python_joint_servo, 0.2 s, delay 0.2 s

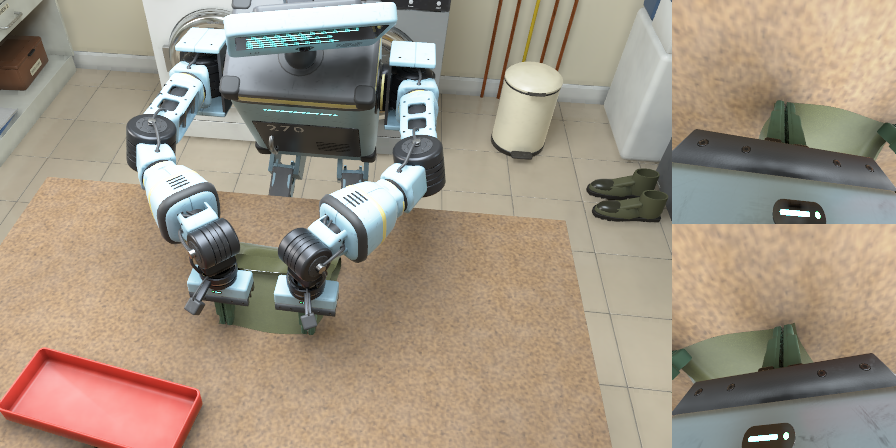R joints 133 7 -101 52 102 -87 -134, 658 -71 13, 1 -1 -100, -3 -100 1, 2. L joints 133 9 -101 52 103 -87 -139, 661 90 13, -1 0 -100, -2 -100 0, 2. Torso joints 277. Base. Camera 1358 225 995, -70 -8 -70, -12 99 1
right.servo_j([2.314, 0.117, -1.760, 0.901, 1.773, -1.519, -2.342])
right.gripper.move(0.002)
left.servo_j([2.317, 0.154, -1.769, 0.909, 1.790, -1.520, -2.425])
left.gripper.move(0.002)
torso.move(0.277)
base.move(0.000, 0.000, 0.000)

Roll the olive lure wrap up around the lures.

right.servo_j([2.305, 0.112, -1.762, 0.894, 1.772, -1.511, -2.345])
right.gripper.move(0.004)
left.servo_j([2.306, 0.137, -1.770, 0.896, 1.786, -1.512, -2.421])
left.gripper.move(0.003)
